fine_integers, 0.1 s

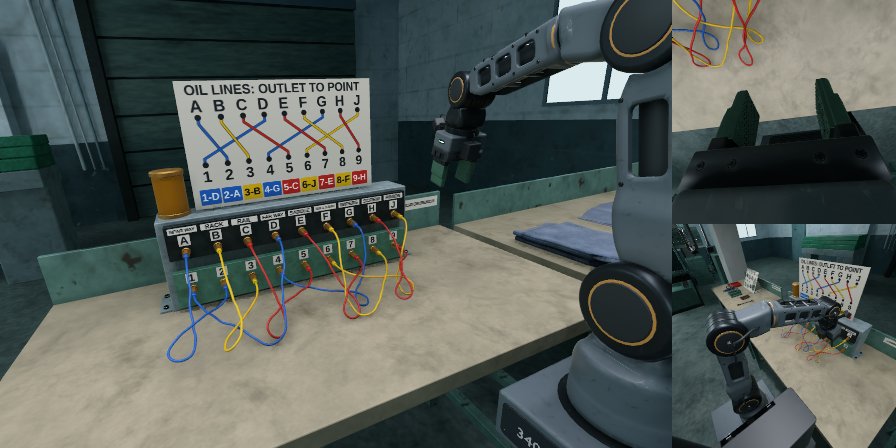R 0 -425 301, 0 -25 -97, -100 1 0, 60. Base. Camera 550 179 452, -38 -88 -30, -91 41 -5
-6,-42457,30142,20700,-21021,2705,6038,0,0,0

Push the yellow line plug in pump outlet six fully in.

1432,-42926,29326,20588,-20902,2882,2839,2,0,3
